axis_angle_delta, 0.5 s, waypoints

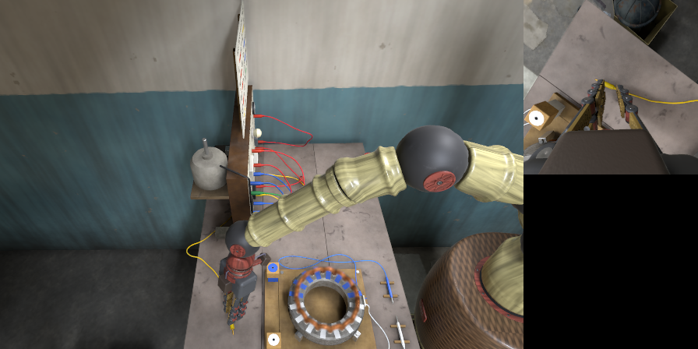R 747 98 50, 15 21 -96, 70 -71 -5, 23. Base. Camera 596 461 984, 10 -68 -73, -99 -11 -3

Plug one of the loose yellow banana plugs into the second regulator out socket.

position: 0.5 -0.2 -0.4; rotation: -0.10 -0.02 1.00 45.3
base: 0.0 0.0 0.0
